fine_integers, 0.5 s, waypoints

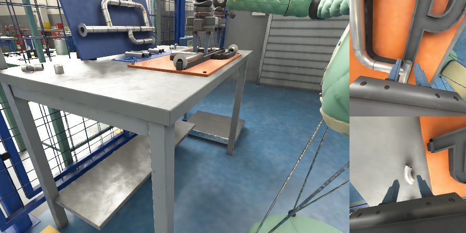R 726 -531 861, 0 0 -100, -10 99 0, 46. L 594 -130 851, 0 0 -100, -98 -19 0, 34. Camera 182 568 943, 55 -72 -43, -79 -61 1
72645,-53093,86103,1650,-31370,14,4623,59446,-13023,85132,24180,-20052,0,3423

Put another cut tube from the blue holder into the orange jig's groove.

72596,-53119,86116,1626,-31392,28,4623,67426,-15259,90938,27502,-15182,-14,3423
